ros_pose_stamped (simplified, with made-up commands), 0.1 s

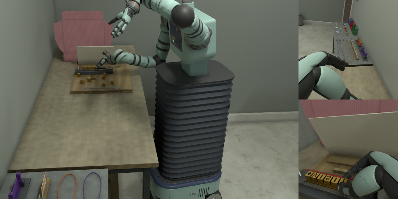R 491 -347 53, 75 -14 -64, -18 -98 0, 2, tips 13 30 104, 13 51 105, 6 38 53. L 484 235 458, 76 -17 -63, -2 -97 24, 81, tips 13 10 103, 18 -89 104, 3 -89 105. Base. Camera 718 1663 860, -24 -85 -46, -96 26 2
right_pose: {position: {x: 0.4912, y: -0.3472, z: 0.0530}, orientation: {x: 0.902, y: -0.082, z: 0.422, w: 0.041}}
right_gripper: {position: 0.0021}
right_thumb: {thumb_x: 0.0132, thumb_y: 0.0296, thumb_z: 0.1043}
right_index: {index_x: 0.0130, index_y: 0.0509, index_z: 0.1053}
right_middle: {middle_x: 0.0058, middle_y: 0.0377, middle_z: 0.0531}
left_pose: {position: {x: 0.4841, y: 0.2350, z: 0.4578}, orientation: {x: 0.901, y: 0.042, z: 0.417, w: 0.114}}
left_gripper: {position: 0.0806}
left_thumb: {thumb_x: 0.0127, thumb_y: 0.0103, thumb_z: 0.1033}
left_index: {index_x: 0.0178, index_y: -0.0890, index_z: 0.1043}
left_middle: {middle_x: 0.0034, middle_y: -0.0895, middle_z: 0.1053}
base: {forward: 0.0000, left: 0.0000, turn_left: 0.000}

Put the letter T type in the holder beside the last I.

right_pose: {position: {x: 0.4914, y: -0.3471, z: 0.0551}, orientation: {x: 0.902, y: -0.082, z: 0.422, w: 0.040}}
right_gripper: {position: 0.0025}
right_thumb: {thumb_x: 0.0132, thumb_y: 0.0285, thumb_z: 0.1043}
right_index: {index_x: 0.0130, index_y: 0.0519, index_z: 0.1052}
right_middle: {middle_x: 0.0058, middle_y: 0.0366, middle_z: 0.0537}
left_pose: {position: {x: 0.4841, y: 0.2349, z: 0.4579}, orientation: {x: 0.901, y: 0.042, z: 0.417, w: 0.114}}
